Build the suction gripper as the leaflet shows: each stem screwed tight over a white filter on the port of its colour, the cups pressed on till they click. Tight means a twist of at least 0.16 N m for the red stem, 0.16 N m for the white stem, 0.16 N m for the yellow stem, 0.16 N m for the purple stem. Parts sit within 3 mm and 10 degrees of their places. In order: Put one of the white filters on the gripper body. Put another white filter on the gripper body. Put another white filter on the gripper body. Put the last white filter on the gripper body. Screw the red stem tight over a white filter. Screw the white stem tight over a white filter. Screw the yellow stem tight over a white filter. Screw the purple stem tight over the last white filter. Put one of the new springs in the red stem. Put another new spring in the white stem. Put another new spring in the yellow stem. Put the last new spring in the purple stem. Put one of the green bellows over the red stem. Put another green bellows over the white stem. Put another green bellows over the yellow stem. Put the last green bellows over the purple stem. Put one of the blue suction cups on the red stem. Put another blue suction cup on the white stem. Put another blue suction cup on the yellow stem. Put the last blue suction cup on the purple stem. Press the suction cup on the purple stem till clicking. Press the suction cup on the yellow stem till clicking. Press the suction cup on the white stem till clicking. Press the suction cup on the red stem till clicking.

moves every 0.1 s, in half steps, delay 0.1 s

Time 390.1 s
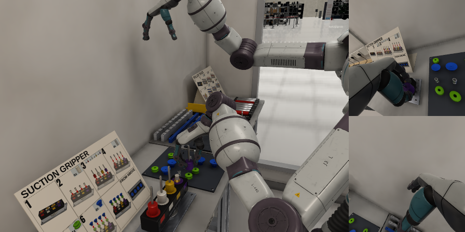C521 R486521558500600501409500541119t521486652i530630654m506630655e586546576 L511629472500600500598500521021t521464653i534421654m509423654e561618372

L444484459499474502500e485476495
L463500471497484501500e491482491
L481516484497492501500e499496493
L495516496e504504497
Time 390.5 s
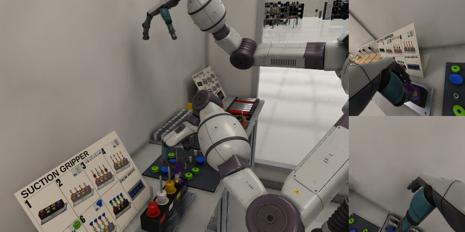C521 R486521558500600501409500541119t521486652i530630654m506630655e586546576 L501628464500600500593500536021t521464653i534421654m509423654e559614371

L498506499500498500500e501502498
hold
L500502500500500500500
L502502501
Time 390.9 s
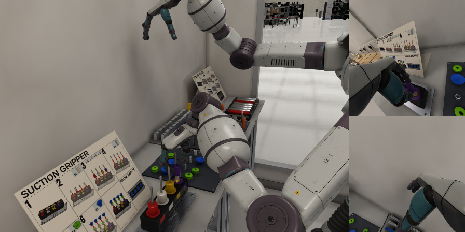C521 R486521558500600501409500541119t521486652i530630654m506630655e586546576 L500629464500600500593500537021t521464653i534421654m509423654e559614371

L502504501
L504510502
L504514502
L502516501
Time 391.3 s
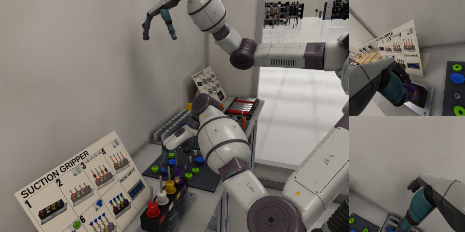C521 R486521558500600501409500541119t521486652i530630654m506630655e586546576 L501631464500600499593500537021t521464653i534421654m509423654e560615370

L500518500
L500520500
L500520500
L500516500
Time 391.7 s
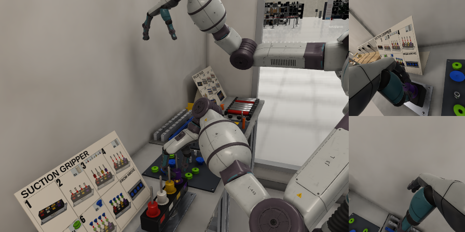C521 R486521558500600501409500541119t521486652i530630654m506630655e586546576 L501635464500600499593500537021t521464653i534421654m509423654e561616370

L500510500
hold
hold
hold
L500502500500518500500
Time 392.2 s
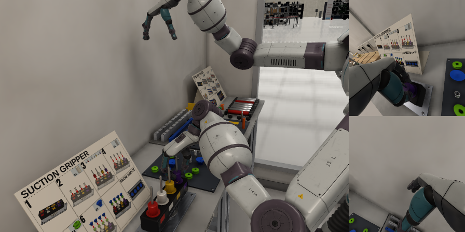C521 R486521557500600501409500540119t521486652i530630654m506630655e586546576 L501636464500600500593500537021t521464653i534421654m509423654e562617370

L500502500500542500500
L501502498501572498500e513450410
L501502498503598499500
L501502498503610499500
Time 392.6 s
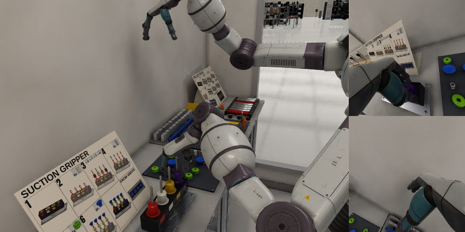C521 R486521558500600501409500540119t521486652i530630654m506630655e586546576 L501636464500600498600500500021t521464653i534421654m509423654e563607354

L501502498504608500500
L501502498505598498500
L501502498505588498500e497428452
L500502500504582497500
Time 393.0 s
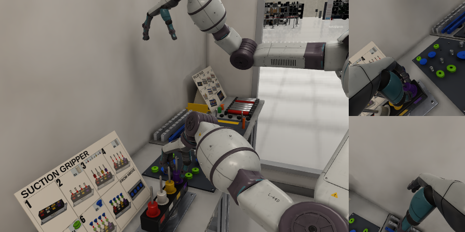C521 R486521557500600501409500541119t521486652i530630654m506630655e586546576 L501636464499600498578500438021t521463653i534421654m509422654e565597342

L500502500504580497500
L500502500504580497500
L500500500503578499500
L500500500503574499500
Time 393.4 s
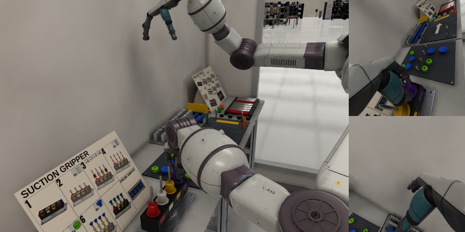C521 R486521558500600501409500541119t521486652i530630654m506630655e586546576 L500636464499600500524500403021t521463653i534421654m509422654e561588341

L500500500501562498500
L502500501501536498500
hold
hold
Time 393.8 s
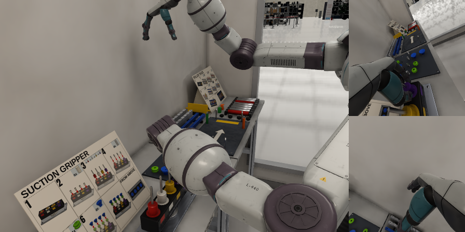C521 R486521558500600501409500541119t521486652i530630654m506630655e586546576 L500637464499600501489501401021t521464653i534421654m509422654e558590346

Lt503475492i498512497m499511496
L502500501498496499500t502489497i499505498m500505498
L502500501498478499500t500501500i500500499m501500500
L503500499498454499500i500499500m501500500
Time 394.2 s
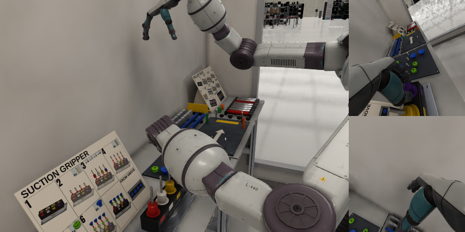C521 R486521557500600501409500541119t521486652i530630654m506630655e586546576 L500636464499600501489500401022t521464653i534421654m508422654e558590346

L503500499500436500500m500499500
L501498498500426500500t501500500i500499501e527498467
L501498498501422503500t501501500i500498500m499499499
L501498498501420503500t501502500i500498500
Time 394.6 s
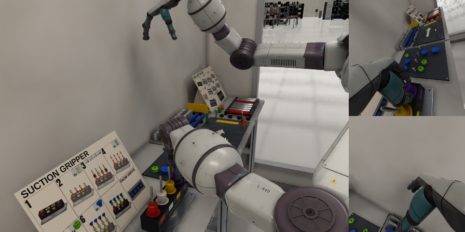C521 R486521558500600501409500541119t521486652i530630654m506630655e586546576 L501636464501600500530499405026t520466653i534419654m509419655e562589341

L500498500499420502500i500498499m500500499
L499498502499418502500t500501500
L499500502499408502500
L499500502498400504500i500501500
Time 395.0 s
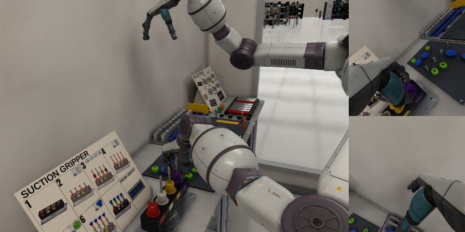C521 R486521557500600501409500541119t521486652i530630654m506630655e586546576 L501636463501600500577499436030t521468653i534417654m509418654e565593341

L499498502496392503500
L498496504496392503500t500499500i500498501m500500501
L498496504496408503500t500496501i500497501m500503501
L501498503495432502500m500504501
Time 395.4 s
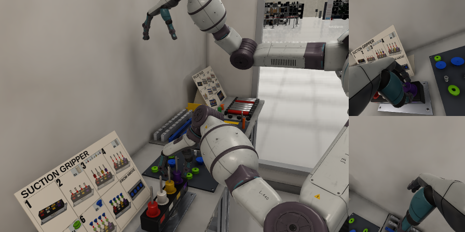C521 R486521557500600501409500541119t521486652i530630654m506630655e586546576 L501636463501600501600499505029t521468653i534417654m509418654e562608357

L499498502495462502500t500495500m500505500
Lt501495499i499503500m500503499
Lt502484495i499508498m500508496
Lt504474491i498513496m499512494
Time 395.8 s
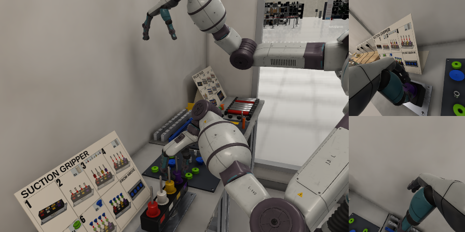C521 R486521558500600501409500541119t521486652i530630654m506630655e586546576 L501636464500600500593500536027t520465654i534415655m509420655e561615368

L498498499t504471490i499512497m499514494
Lt503471490i499511497m499514494
L498498499500508500500
L498498499502526501500
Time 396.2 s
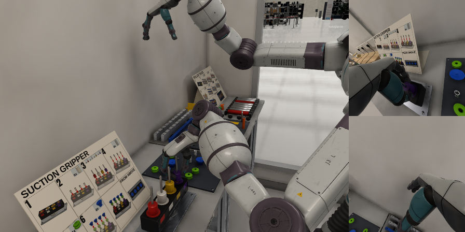C521 R486521558500600501409500541119t521486652i530630654m506630655e586546576 L501636464500600499593500536022t521463653i534420654m509421654e560615369

L498498499502554501500e509460431
L496500498502586501500
L496500498503604499500
L498500499504606500500
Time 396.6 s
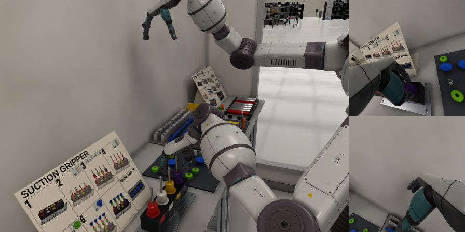C521 R486520557500600501409500540119t521486652i530630654m506630655e586546576 L501636464500600498599500490021t522463653i534420654m509422654e563604351

L498500499505602498500e513424419
L500500500505592498500
L500500500505584498500e494436462
L500498500505580498500
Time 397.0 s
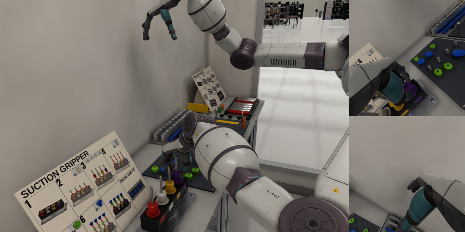C521 R486521557500600501409500541119t521486652i530630654m506630655e586547576 L501637463499600498574499433021t522462653i534420654m509422654e564593341

L502498501505580498500
L501500503504578497500t501474491i498510497
L501500503503574499500t500487497i499505499m500507498
L504498502503570499500t501500500i501500500m500501500
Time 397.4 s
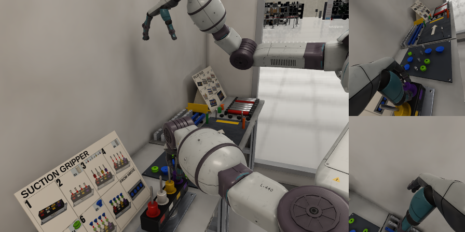C521 R486521557500600501409500541119t521486652i530630654m506630655e586546576 L500637463499600500525500403021t522462653i534420654m509421654e561586340

L504498502501538498500t500501500i500499500m500499500
L502500501499488497500i500499500
L502500501498450499500t500499500i500498500m500499500
L503500499500430500500t501500500i500498500m500498500e526500470
